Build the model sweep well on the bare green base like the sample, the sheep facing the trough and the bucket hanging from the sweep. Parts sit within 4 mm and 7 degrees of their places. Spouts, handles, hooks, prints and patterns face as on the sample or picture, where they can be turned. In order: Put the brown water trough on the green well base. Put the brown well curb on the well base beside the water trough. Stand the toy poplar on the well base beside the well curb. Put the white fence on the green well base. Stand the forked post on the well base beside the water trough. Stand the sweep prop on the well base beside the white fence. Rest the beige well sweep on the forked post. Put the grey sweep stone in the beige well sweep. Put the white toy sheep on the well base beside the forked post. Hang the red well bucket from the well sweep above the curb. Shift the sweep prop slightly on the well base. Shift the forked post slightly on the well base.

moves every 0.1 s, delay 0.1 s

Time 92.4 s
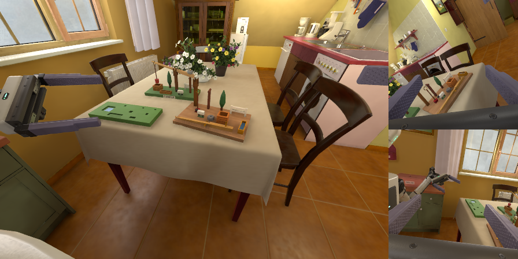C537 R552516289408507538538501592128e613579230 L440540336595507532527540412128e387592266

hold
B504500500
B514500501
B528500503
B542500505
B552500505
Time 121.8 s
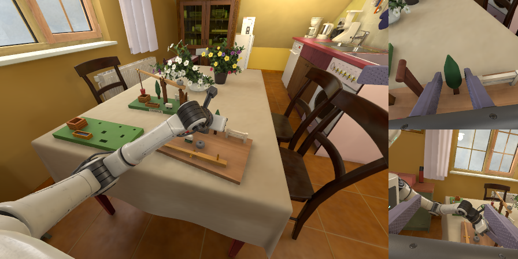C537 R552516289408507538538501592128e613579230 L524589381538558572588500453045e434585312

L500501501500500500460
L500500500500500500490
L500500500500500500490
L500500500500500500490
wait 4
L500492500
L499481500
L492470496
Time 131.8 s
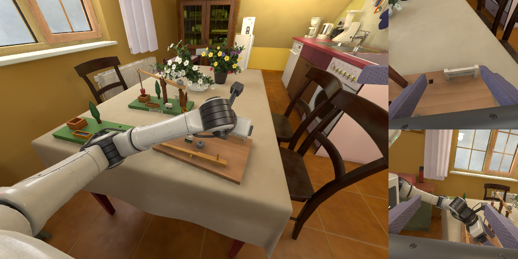C537 R552516289408507538538501592128e613579230 L535582362534563570590500456108e443569321

L507505502
L502502501
hold
hold
L502506504
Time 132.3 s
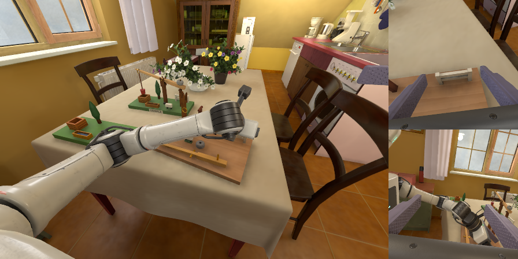C537 R552516289408507538538501592128e613579230 L539585363535563569589500455108e446568321

L504513509
L507518513
L508520514e501502499
L506517512e499497501
L503511508501500500468e499495502
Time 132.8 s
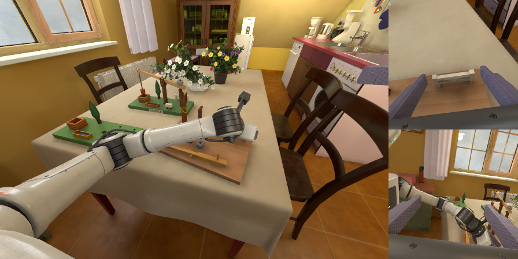C537 R552516289408507538538501592128e613579230 L542592369535563569589500455108e446570320

L502506504e499497501
L501503502
L501501501
hold
L500501500
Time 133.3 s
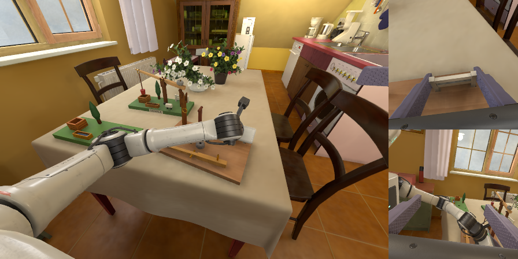C537 R552516289408507538538501592128e613579230 L543595371535563570589500455083e446569321

hold
L500501500500500500490
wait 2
L500492500
L498482500
L490470498499499499500
L478466496498498499500
L465471494497498500500
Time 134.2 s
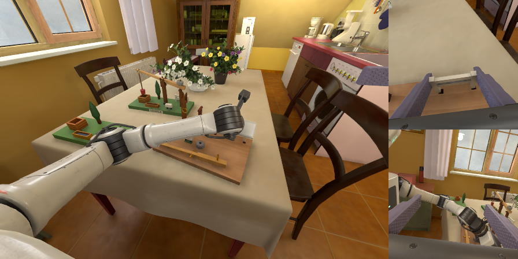C537 R552516289408507538538501592128e613579230 L541588371535563570590500456083e445566322

L454480492497498500500
L447486493497497499500
L445490495497496499500
L445494497498497499500
L445498500498497499500
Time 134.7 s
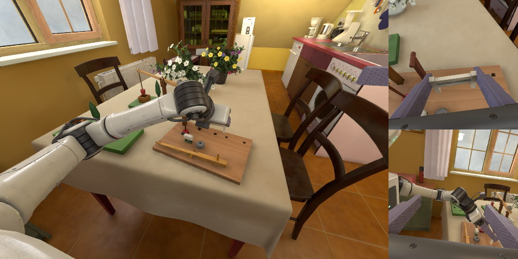C537 R553516289408507538538501592128e613579230 L517577367533565568591496460083e425562321

L444500504499497499500
L445500507500498499500
L446500511501498499500e446485470
L447501515502498500500e452482468
L447502517502497500500e457480466
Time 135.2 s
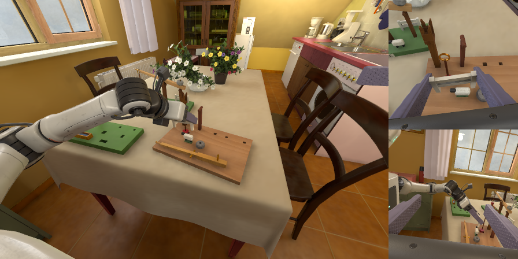C537 R553516289408507538538501592128e613579230 L486576369532565569593493464083e396557309

L447504518502497501500
L447505518502498502500
L447506517501498502500
L447507516501498501500
L447507516501498501500
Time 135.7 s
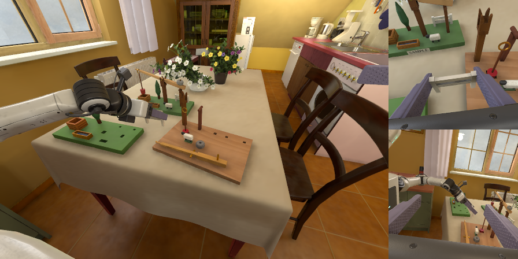C537 R553516289408507538538501592128e613579230 L457578379527563573594496468083e376545289

L448509516501497502500
L450511515501497502500
L456514513501498502500
L465516511
L479516507500499501500
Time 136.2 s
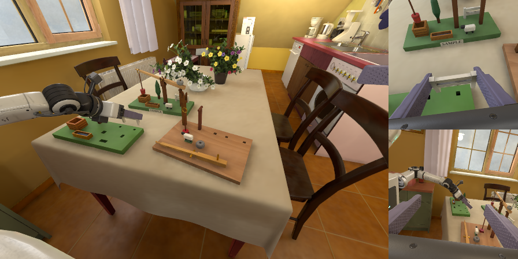C537 R553516289408507538538501592128e613579230 L430584387523562575596499471083e370533277

L490514503
L497509500
hold
hold
hold
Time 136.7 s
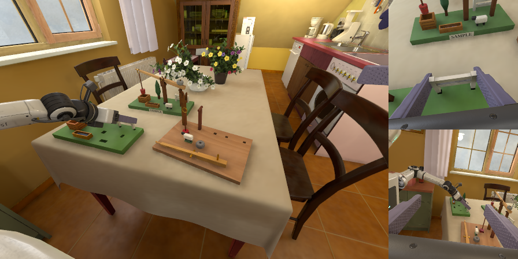C537 R552516289408507538538501592128e613579230 L424590389522562575596500472083e370533276

hold
L501502500
L501503500
L500505500
L500505500
L500505500
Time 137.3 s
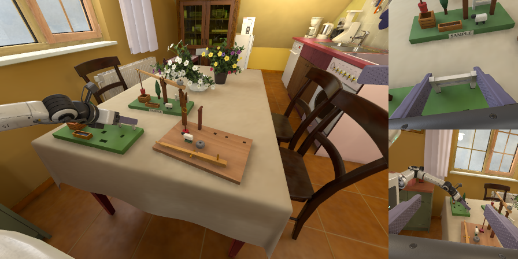C537 R552516289408507538538501592128e613579230 L424591389522563575596500472083e370533276

L500505500
L500506500
L500506500
L500507500
L500507500
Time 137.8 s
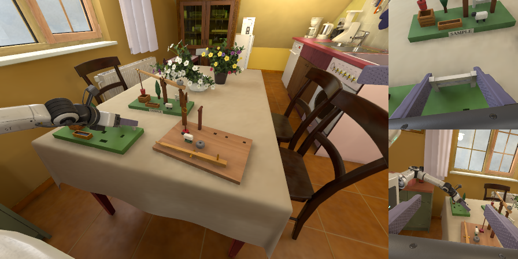C537 R552516289408507538538501592128e613579231 L424593389522562575596500472083e370533277

L500506500
hold
hold
hold
L500502500500501500517
hold
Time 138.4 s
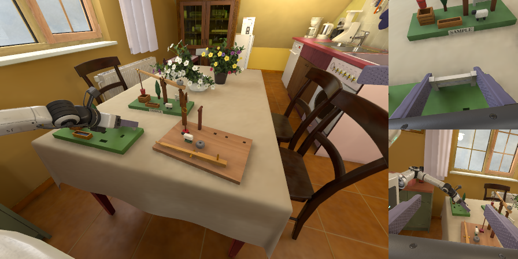C537 R552516289408507538538501592128e613579231 L424594389522562575596500472083e370534277

hold
hold
hold
hold
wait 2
L500492498
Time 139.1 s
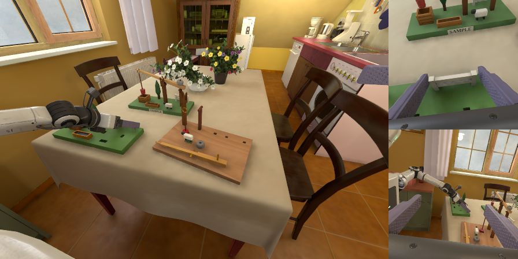C537 R552516289408507538538501592128e613579230 L424595389523562575596500471100e370534277

L500482497
L501469495
L506461494
L519459493500501500500
L532462494501502500460
